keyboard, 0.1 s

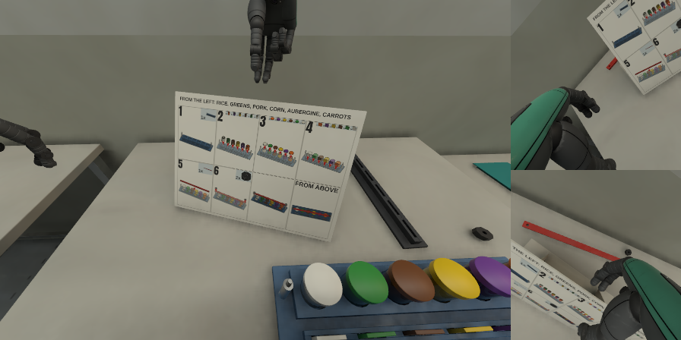R 7 88 366, -11 86 -49, 20 50 84, 56, tips 15 11 124, 24 82 125, 6 82 125, -10 40 66, -21 39 59. L -349 179 166, 0 100 0, -24 0 -97, 70, tips 14 -4 124, 23 -89 125, 6 -89 125, -10 -40 66, -21 -39 60. Base. Head -2 34. Camera 412, 0 69 72, 100 -1 0

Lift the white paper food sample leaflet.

R> d2 f12 x1
